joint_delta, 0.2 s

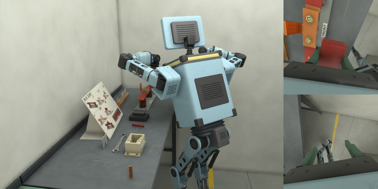R joints 132 78 -90 125 105 -103 69, 360 -365 205, 1 0 -100, -35 -94 0, 89. L joints 134 27 -100 109 -72 83 38, 423 76 179, 1 -1 -100, -68 -74 0, 57. Torso joints 444. Base. Camera -1311 1188 724, 83 -47 -29, -50 -86 -4

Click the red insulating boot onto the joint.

L481452497431490498480491 B500500500
